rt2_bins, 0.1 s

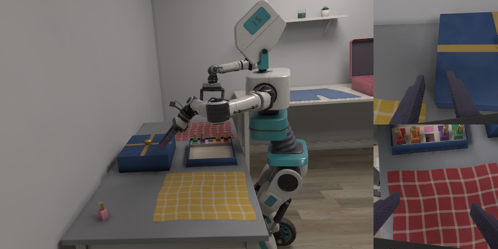R 420 -245 177, 0 39 -92, 100 0 0, 128. L 529 343 141, 62 29 -73, 42 -91 0, 40. Base. Camera -50 1553 648, 33 -90 -29, -94 -32 -8

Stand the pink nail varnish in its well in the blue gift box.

0 128 128 128 128 128 128 0 132 150 127 129 128 137 175 128 128 128
